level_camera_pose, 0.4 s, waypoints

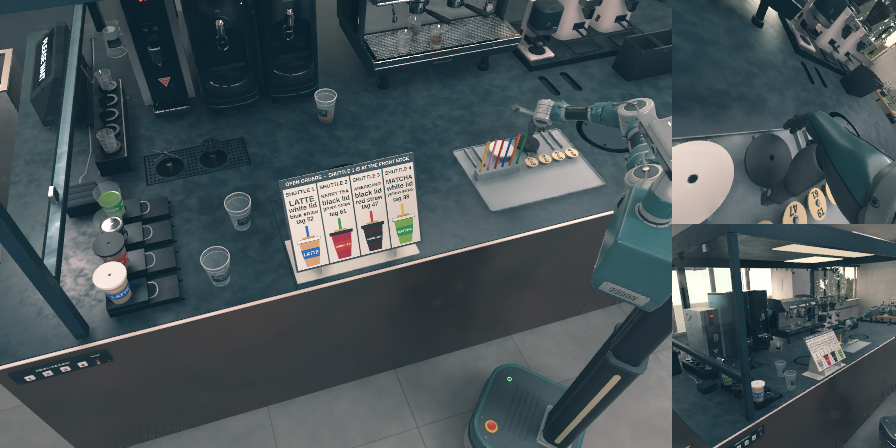R 747 1374 1593, -1 100 0, 39 0 92, 96, tips 15 -11 123, 23 104 124, 6 105 125, -10 40 66, -21 39 59. Base. Camera 1438, 0 77 64, 100 0 0
R687843648499600500539500592096t500500500i500500500m500500500r500500500l500500500 B500500500

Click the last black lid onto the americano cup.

R687851648499600500539501592096t500499500i500501500m500502500r500500499l500499499
